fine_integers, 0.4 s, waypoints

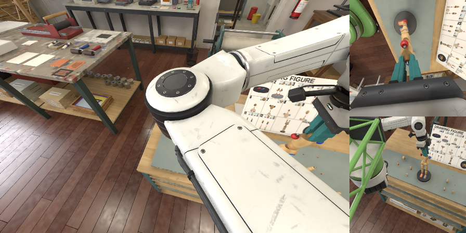R 678 -193 1134, -6 -25 -97, 97 -24 0, 13. Base. Camera 518 194 1422, 62 -1 -79, -1 -100 0
67789,-19291,113445,23380,18266,-3094,1286,0,0,0

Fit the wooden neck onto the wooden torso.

67745,-19282,113610,23331,18328,-3063,4686,25,-4,6
